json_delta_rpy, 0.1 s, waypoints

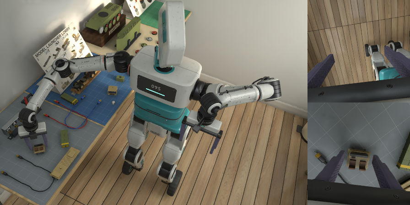R 498 -506 819, 0 0 -100, -69 73 0, 71. L 339 281 1184, 0 0 -100, 0 -100 0, 128. Base. Camera 1086 332 2191, -64 -23 -74, -42 90 9

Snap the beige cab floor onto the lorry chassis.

{"right": {"position": {"x": 0.1, "y": 0.0, "z": -8.7}, "rotation": {"roll": -0.1, "pitch": -0.5, "yaw": 0.9}}, "left": {"position": {"x": -0.7, "y": 0.9, "z": 0.5}}, "base": {"forward": -0.2, "left": 0.0, "turn_left": 0.0}}
